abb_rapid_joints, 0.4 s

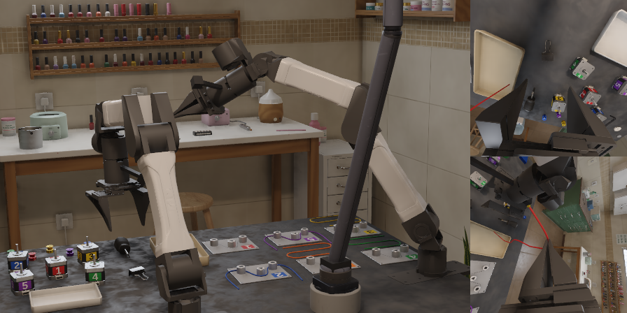R joints 43 34 37 50 85 98, 453 144 1144, 57 65 -50, 47 24 85, 2. L joints 1 27 72 83 89 2, 399 293 917, -3 -1 -100, -3 100 -1, 75. Camera -1192 821 1405, 87 -44 -20, -45 -89 -2
T_ROB_R: MoveAbsJ [42.9,34.1,36.8,49.5,85.3,98.2], vmax, fine, tool0;
T_ROB_R: g_MoveTo 2.0;
T_ROB_L: MoveAbsJ [0.7,26.9,72.5,82.5,89.4,2.1], vmax, fine, tool0;
T_ROB_L: g_MoveTo 75.0;

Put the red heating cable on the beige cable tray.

T_ROB_R: MoveAbsJ [45.8,35.8,38.3,57.2,86.5,97.3], vmax, fine, tool0;
T_ROB_R: g_MoveTo 0.8;
